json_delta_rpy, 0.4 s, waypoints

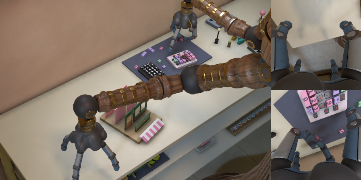R 565 -583 63, 1 0 -100, 98 -21 0, 9, tips 0 -14 163, 124 0 173, 0 14 163, -122 0 174. L 630 358 157, 0 0 -100, 0 -100 0, 195, tips 0 110 179, 110 0 179, 0 -110 179, -110 0 179. Base. Camera 151 1156 1469, 25 -65 -72, -92 -39 3

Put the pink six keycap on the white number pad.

{"right": {"position": {"x": -23.9, "y": 61.7, "z": -0.9}, "rotation": {"roll": -0.1, "pitch": 0.3, "yaw": 41.6}, "grip": 0.00, "thumb": {"thumb_x": 0.0, "thumb_y": 3.5, "thumb_z": -2.4}, "index": {"index_x": -1.9, "index_y": 0.0, "index_z": 1.2}, "middle": {"middle_x": 0.0, "middle_y": -5.7, "middle_z": -3.9}, "ring": {"ring_x": 1.6, "ring_y": 0.0, "ring_z": 0.9}}, "left": {"position": {"x": -0.1, "y": 0.1, "z": 0.0}, "rotation": {"roll": -0.1, "pitch": -0.1, "yaw": 0.0}}, "base": {"forward": -0.1, "left": 0.0, "turn_left": 0.0}}
